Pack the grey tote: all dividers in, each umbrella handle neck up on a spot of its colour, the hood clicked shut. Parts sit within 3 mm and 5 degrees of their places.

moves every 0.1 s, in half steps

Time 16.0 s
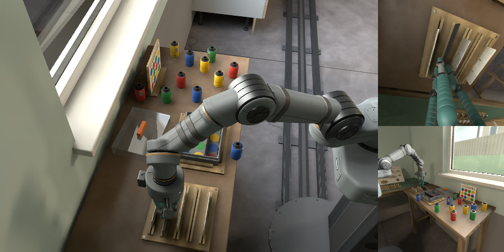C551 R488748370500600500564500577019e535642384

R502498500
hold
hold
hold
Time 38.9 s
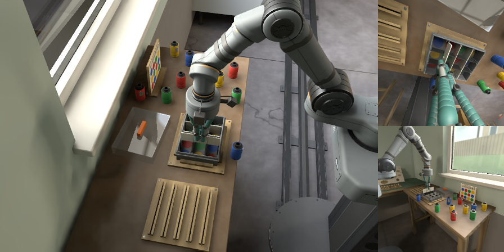C551 R513736430500600500424500564007e553618427

R498520500
R500520500
R502526500
R500534500
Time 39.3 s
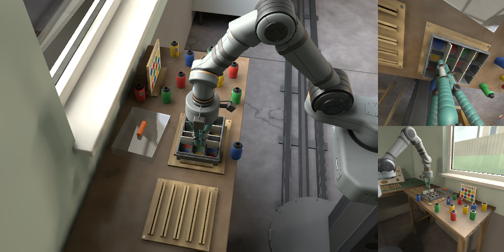C551 R513741430500600500424500565007e550621427

R500536500
R500532500
R500520500
R500508500500500500510
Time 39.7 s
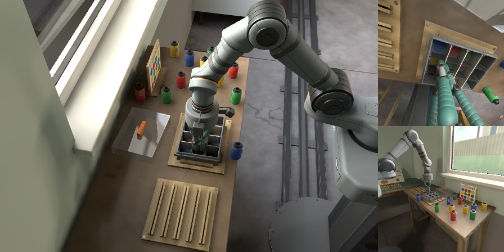C551 R513747430500600500424500565007e547625427

R500502500500500500507
hold
hold
hold
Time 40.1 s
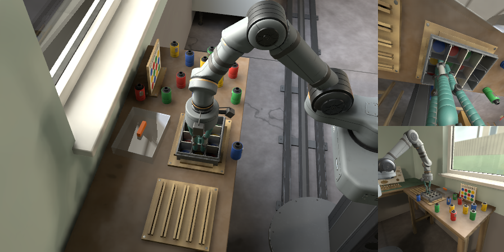C551 R513748430500600500424500565014e546625427

hold
R500482500
R500464500
R500446500
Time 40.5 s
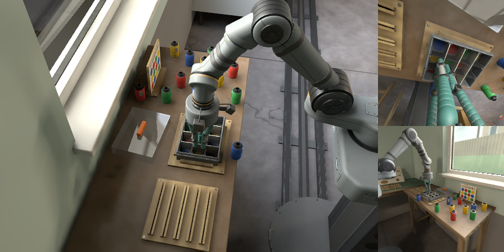C551 R513742430500600500424500565014e549622427

R500438500
R500448500
R500464500
R500482498
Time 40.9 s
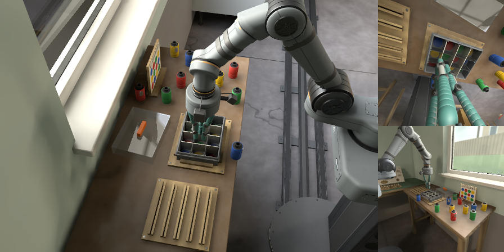C551 R513732430500600500424500565014e555617427

hold
R500500500
hold
hold
B500494500
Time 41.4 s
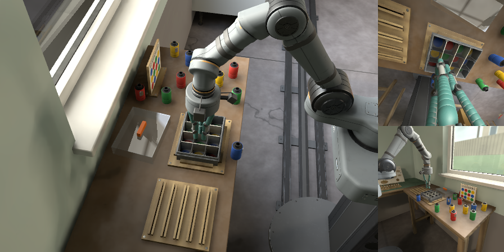C551 R513732430500600500424500564014e556617427

B500483500
B500469500
B500456500
B500447500
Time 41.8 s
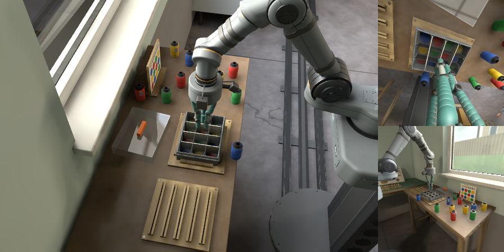C551 R515732444500600501424500564014e558617438

B500442501
B501440501
B501442500
B499447500
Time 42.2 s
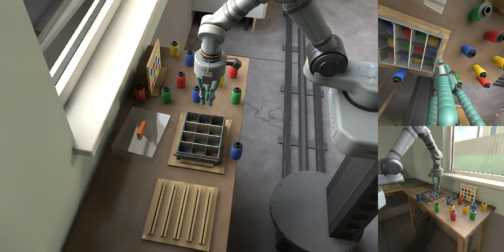C551 R520732470500600500424500564014e562617464

B499456500
B501468500
B501482500
hold
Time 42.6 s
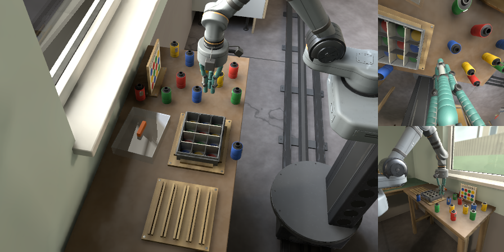C551 R522732482500600500423500564014e565617479

hold
hold
hold
hold
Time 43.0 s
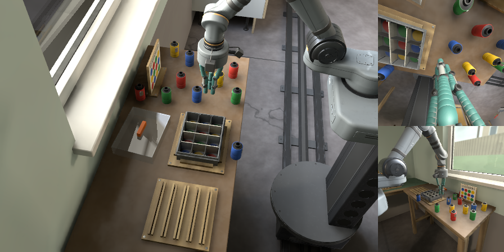C551 R522732481500600500423500564014e565617478

hold
hold
hold
hold
R478498500502516504514
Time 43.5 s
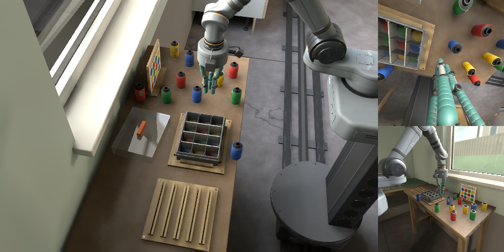C551 R522732481500600500423500564014e565617479

R456494500503532508500
R442494501503542510500
R438492502505548512500
R436492502505548512500
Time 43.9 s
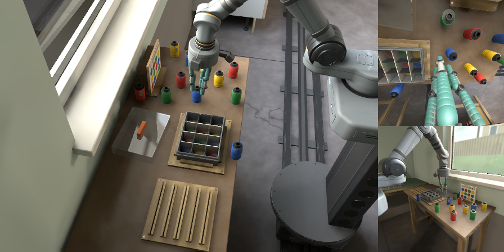C551 R511730482494600504446494584028e561619476

R434490502503548514500
R434492502501548516500
R434492502501548516500
R434492502499548516500
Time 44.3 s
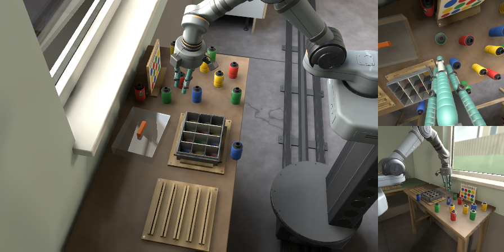C551 R496729482487599509481488597028e556623472

R434492502499548516500
R434492502498548518500
R434492502498546518500
R434492504498546518500
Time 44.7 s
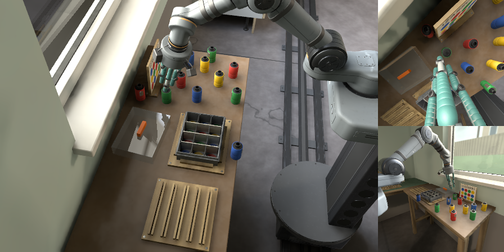C551 R482727483479597514518490598028e550629469

R434496504496546518500
R435500510496542518500
R435506518495534516500
R442518529497520510500
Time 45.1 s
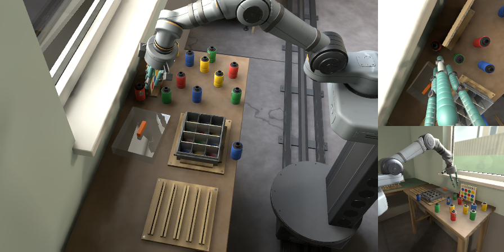C551 R467727484473595518549497587028e543638468

R453530538
R467532539
R479526532
R488514517
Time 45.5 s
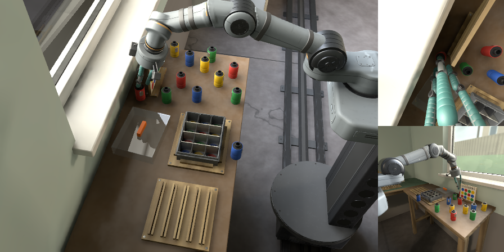C551 R460733492473594519551498586028e538651473

hold
hold
hold
R496514504498506502500
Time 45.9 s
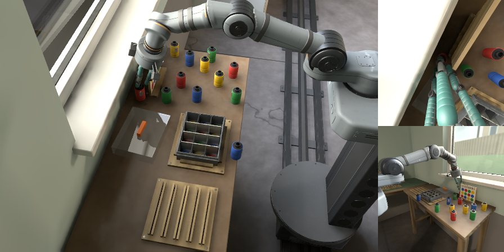C551 R459734493472594519551498586028e538652473

R491528509496510502500
R489530509498508502500
R491524507
R496514502
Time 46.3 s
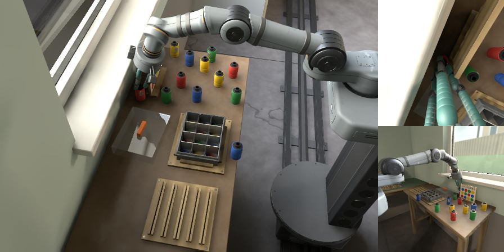C551 R457740494472594519556500583028e536658474

R498506500500498500482
R498502502
R498502502500500500500
hold
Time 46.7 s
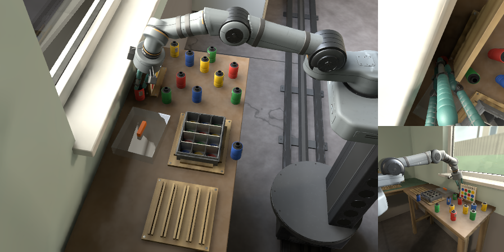C551 R457740495472594519555500583020e536659475

R500502500
hold
hold
hold
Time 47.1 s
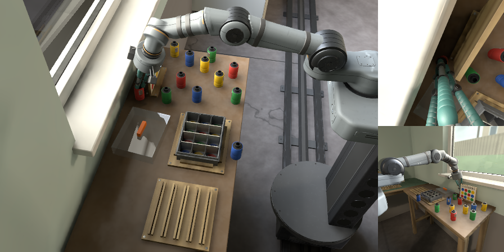C551 R457740495471594519555500583012e536659474

R502502500
R503494494
R505482486
R504474480
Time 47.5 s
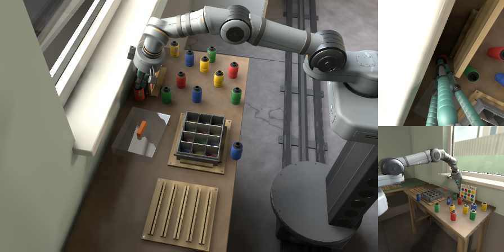C551 R458738493471594519555500583010e536657473

R505480486
R503492494
hold
hold
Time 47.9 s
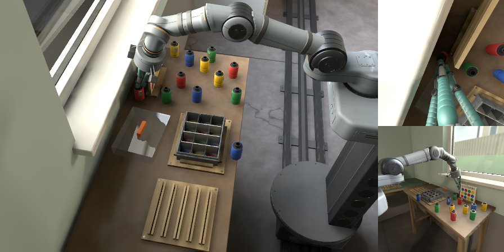C551 R458736491472594519555500583010e537654472

R502504504500504502538
R505506508500506504500
R505508510500508504500
R505506508500508504500
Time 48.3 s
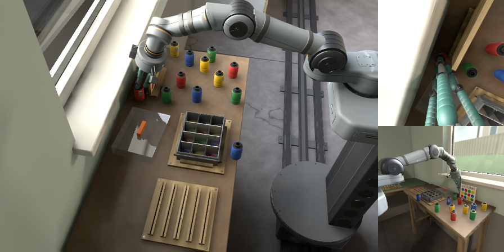C551 R459737493470593520559501581026e538652472

R502504504
hold
hold
hold
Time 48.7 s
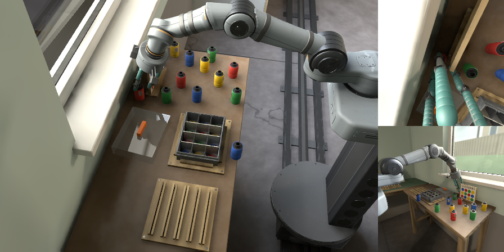C551 R459737493470593521560502580049e538651472

R496510502
R494520505
R493528507
R491528507
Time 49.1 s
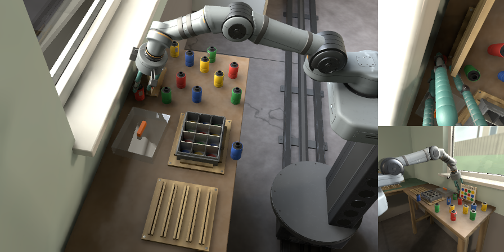C551 R459740494470593521560501580049e537655473

R491524507
R492520505
R494514503
R496506500
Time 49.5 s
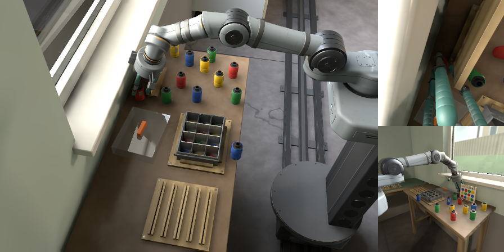C551 R457746495470593521560501580048e535660474

hold
hold
R500500500500500500480
hold
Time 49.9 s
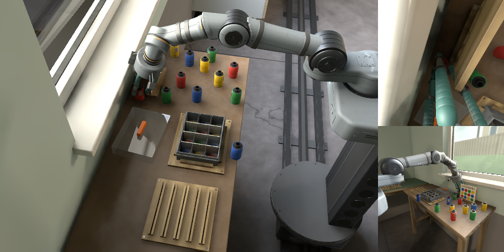C551 R457746495470593521560501580045e535661474

hold
hold
hold
hold
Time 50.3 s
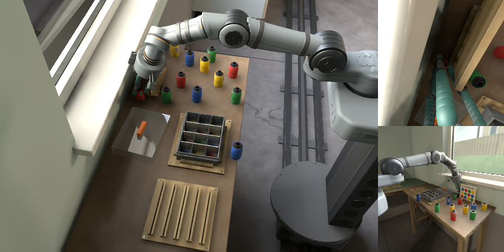C551 R457746495470593521560501580039e535661474

hold
hold
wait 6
R502496498
R503488492
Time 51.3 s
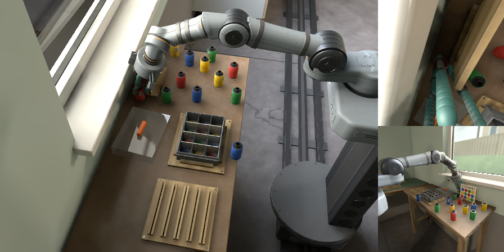C551 R457746495470593521560501580039e535660474

R503482490
R505482489
R503486492
hold
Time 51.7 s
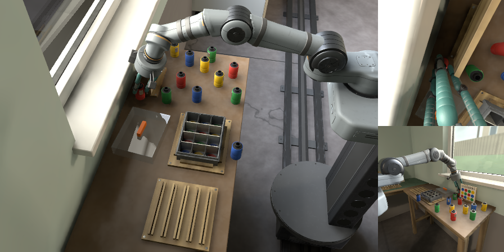C551 R458742493470593521560501580039e536656472

hold
hold
R509480491
R518456480
R529436469500500500500
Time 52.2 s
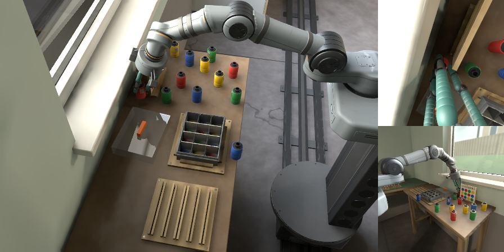C551 R459739492469593521560502580039e538650470

R539428464
R559434469
R578450475500500500500
R593474484
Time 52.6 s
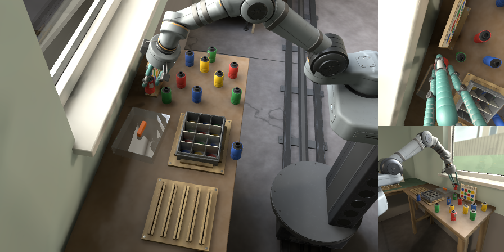C551 R471724484468592521560503580039e549631465

R600496491
R596516497502502498500
R588534500
R564560500502500498500
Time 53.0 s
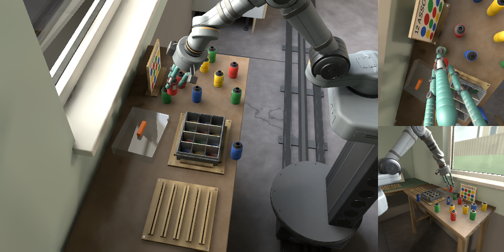C551 R492726483467592522560502580039e560619462

R538578503
R518578500
R508564499
R504542500
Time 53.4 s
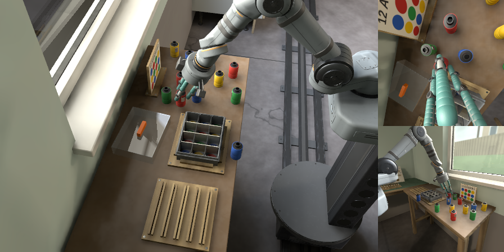C551 R497740483468592522560502580039e556626460

R502526502
R500512502
R498504502500500500510
hold
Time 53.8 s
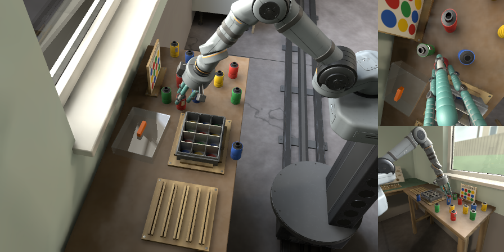C551 R498746483468592522560502580038e555629460

R500500500
hold
hold
hold
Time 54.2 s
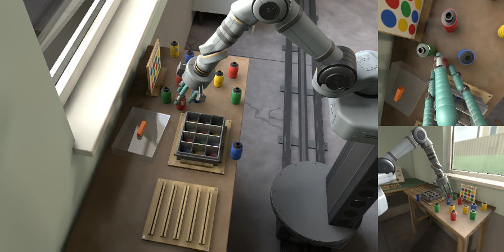C551 R498746483468592522560502580049e555629460

R508480495
R513458491
R513454491500494496500
R508466495501486490500
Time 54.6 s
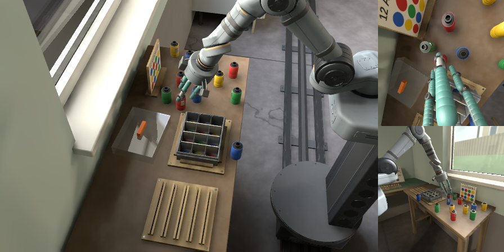C551 R500737482469593522557500582049e558623460

R500482502503472484500
R496490504502458478485
R496494504499450472500
R494494503497444470500
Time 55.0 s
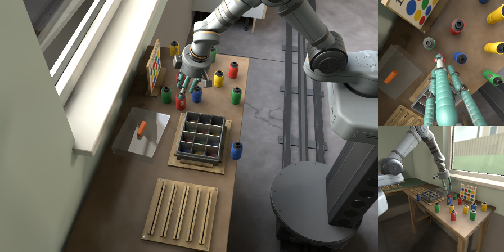C551 R499735483480597515528491596036e557622468

R492496503493442472500
R492496503492440475500
R490496505492440477500
R491498507490440479500
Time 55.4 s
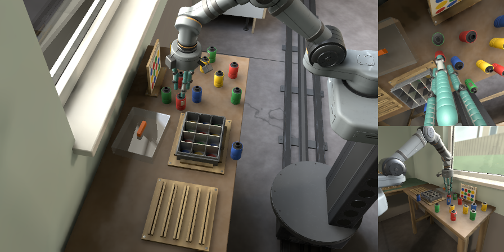C551 R497734483495600504483496598034e552628476

R490506505491454485500
R494518505495476492500
R498518502
hold
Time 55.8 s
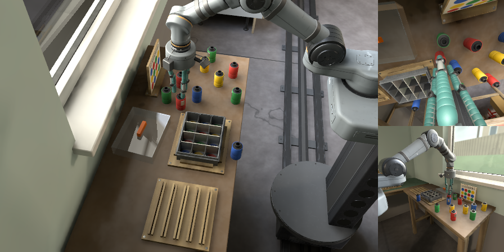C551 R496736484500600500467500594034e548634479

hold
hold
R498504500500500500494
R498518500
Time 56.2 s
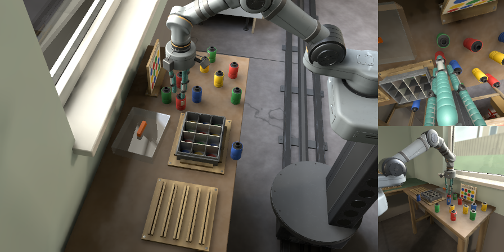C551 R496737484500600500467500594029e547634479

R500528500
R500522500
R500508500500500502482
R500502498
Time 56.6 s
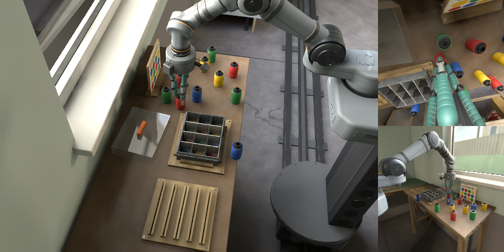C551 R496741484500600500467500594021e546636479

R500500498500500500500
hold
hold
hold
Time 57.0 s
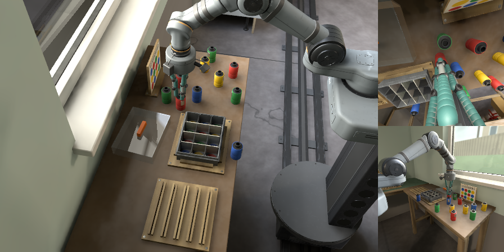C551 R496741484500600500467500594018e546636479

R500496500
R500474500
R500446500
R500418500
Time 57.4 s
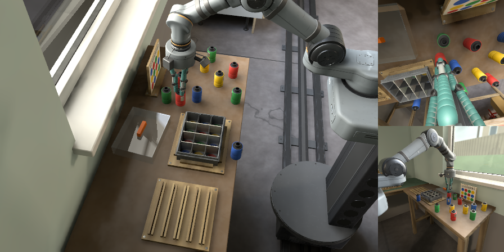C551 R496733484500600500467500594018e548633479

R504404496
R513412471
R527434441
R536464414
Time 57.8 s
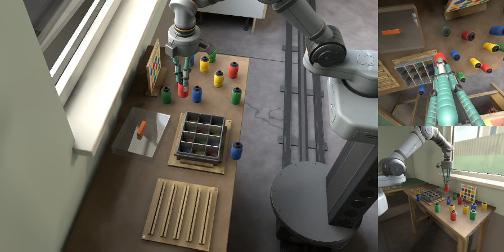C551 R500716475499600500467500594018e555624475

R541486402
R543498400
R543500402
R543500402
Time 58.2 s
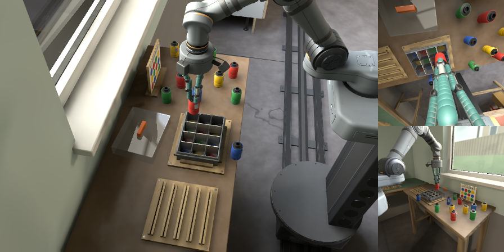C551 R509715454500600500467500594018e562618463

R543500400
R543500400
R543502402
R542512406
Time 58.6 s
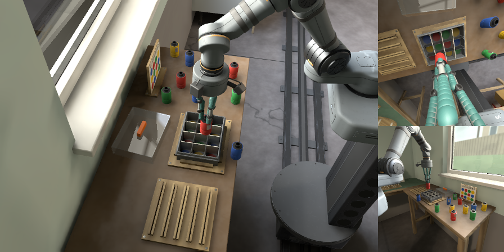C551 R519716432500600500467499594018e568615451

R535524417
R522538450
R509544483
R500528500
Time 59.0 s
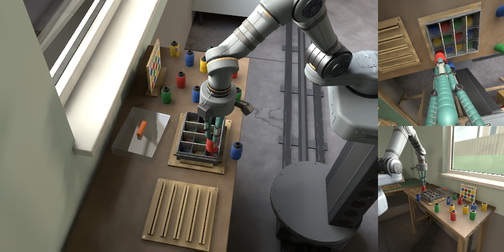C551 R523724423500600501467499594018e567616443

R498508502498500500500
hold
hold
R502510502502500502500
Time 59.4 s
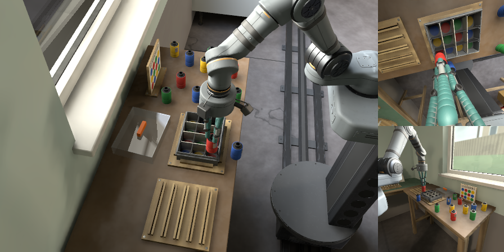C551 R523724423500600500467500594018e567616443

R506522501502500504500
R506536499
R502548500
R498550500
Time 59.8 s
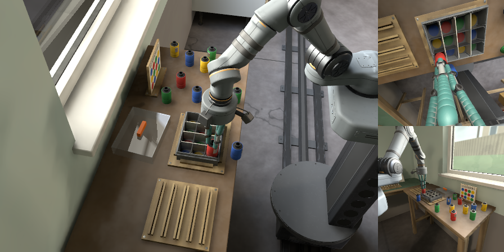C551 R523733423499600501467498594018e565618441

R498542502
R500524502
R502508500500500500510
R502502500500500500506
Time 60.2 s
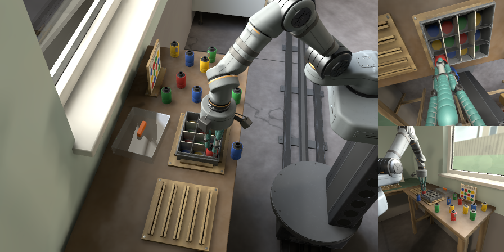C551 R523737423499600501467498594019e562621440

hold
hold
hold
hold
R498476500
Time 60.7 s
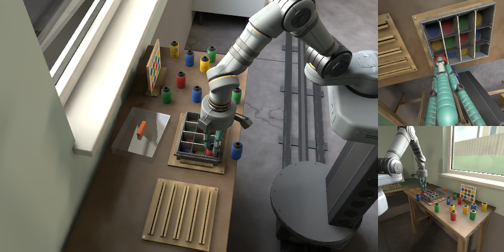C551 R524737423499600501467499594024e562621440

R497452508
R490456543502504502500
R483474580502506502500
R477490598502508502500
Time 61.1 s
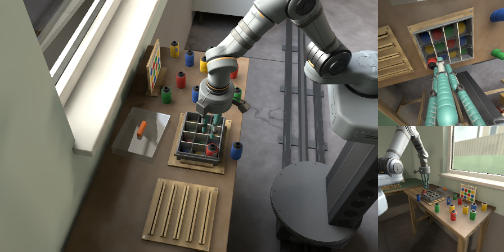C551 R521729435497600502470497595024e565617447

R475498603502508504500
R477502602502508504500
R475502603502508504500
R475502603503508506500
